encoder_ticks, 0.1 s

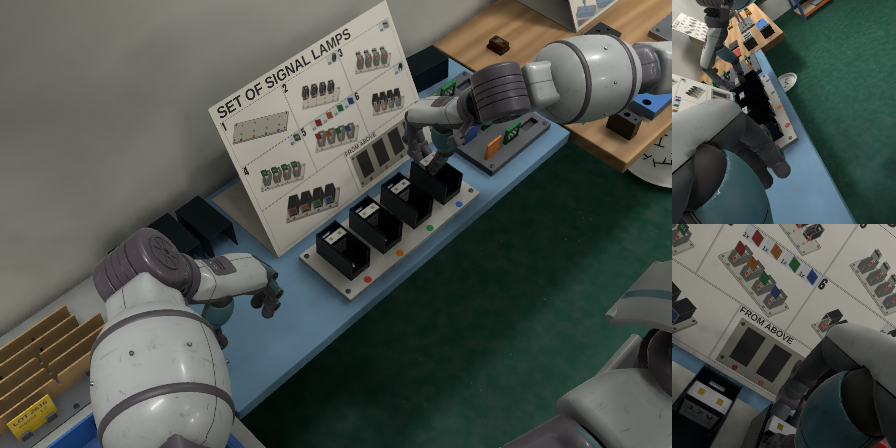R joints 81 46 -66 122 33 -87 68, 669 -124 79, -1 -1 -100, 100 -3 -1, 11, tips 22 41 153, 30 72 154, 6 73 154. L joints 110 77 -88 105 122 -70 -71, 597 381 166, 1 0 -100, 1 100 0, 62, tips 21 -16 153, 30 -99 155, 5 -99 155. Torso joints 439. Base. Camera 62 722 1173, 44 -44 -78, -71 -71 0
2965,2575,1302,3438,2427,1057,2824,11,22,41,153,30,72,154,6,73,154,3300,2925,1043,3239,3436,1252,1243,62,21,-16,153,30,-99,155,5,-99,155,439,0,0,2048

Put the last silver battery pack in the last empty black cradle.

2965,2574,1301,3436,2428,1058,2823,0,22,42,153,30,72,154,6,73,154,3300,2925,1043,3238,3436,1252,1242,62,21,-16,153,30,-99,155,5,-99,155,439,0,0,2048
